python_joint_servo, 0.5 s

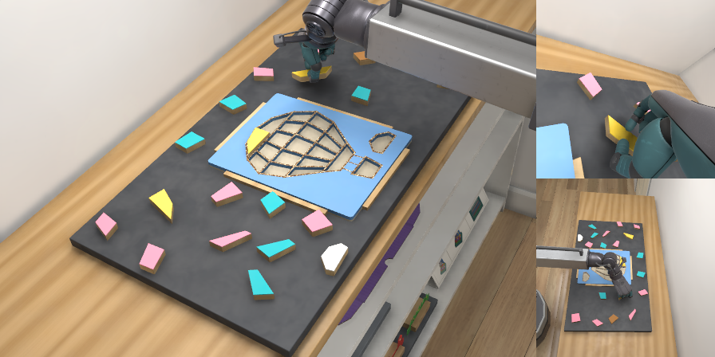R joints 13 93 268 -27 -68 49, 847 -258 52, -1 0 -100, 53 -85 0, 0, tips 18 32 104, 18 62 105, 6 32 75, -8 29 68, -16 30 59. Torso joints 561. Base. Camera 404 806 830, 35 -65 -68, -91 -40 -8
arm.servo_j([0.232, 1.627, 0.268, -0.475, -1.184, 0.860])
arm.gripper.move(0.000)
arm.move_thumb(0.018, 0.032, 0.104)
arm.move_index(0.018, 0.062, 0.105)
arm.move_middle(0.006, 0.032, 0.075)
arm.move_ring(-0.008, 0.029, 0.068)
arm.move_little(-0.016, 0.030, 0.059)
torso.move(0.561)
base.move(0.000, 0.000, 0.000)

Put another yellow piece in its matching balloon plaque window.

arm.servo_j([0.197, 1.645, 0.206, -0.379, -1.112, 0.662])
arm.gripper.move(0.001)
arm.move_thumb(0.018, 0.037, 0.102)
arm.move_index(0.019, 0.056, 0.102)
arm.move_middle(0.007, 0.031, 0.071)
arm.move_ring(-0.008, 0.029, 0.063)
arm.move_little(-0.017, 0.031, 0.057)
